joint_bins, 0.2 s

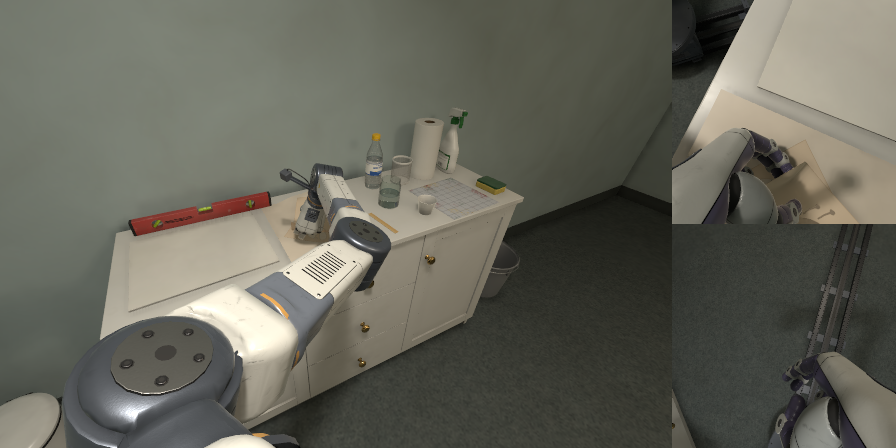R joints 89 68 -80 120 91 -82 127, 477 -219 297, 0 72 -70, 35 -66 -67, 36, tips 21 44 80, 21 98 126, 4 93 125, -10 40 66, -22 39 60. L joints 70 19 82 47 -82 -71 165, 505 751 143, 33 71 -62, 62 34 71, 26, tips 15 -28 123, 23 -68 124, 7 -69 126, -10 -40 66, -22 -39 60. Torso joints 665. Base. Head 52 35. Camera 104 69 684, 50 65 -57, 79 -62 0

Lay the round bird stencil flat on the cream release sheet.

128 128 128 128 128 128 128 96 128 128 128 128 128 128 128 128 128 128 128 128 128 128 128 128 126 128 132 128 127 126 86 128 125 130 129 132 129 127 132 127 128 128 128 128 128 128 128 128 128 128 128 128
